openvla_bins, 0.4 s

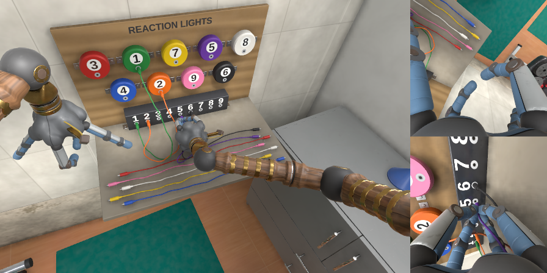R -90 -60 1057, -32 -48 82, -62 76 20, 2, tips 0 -11 180, 10 0 180, 0 10 179, -11 1 181. L -365 48 708, -4 64 77, 16 76 -63, 19, tips 0 19 163, 145 0 158, 0 -19 162, -146 0 158. Base. Camera 821, 4 -64 -77

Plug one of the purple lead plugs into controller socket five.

128 127 128 128 128 128 0 128 128 128 128 128 128 128 128 128 128 128 128 128 128 128 128 128 128 24 128 128 128 128 128 128 128 128 128 128 128 128 128 128 128
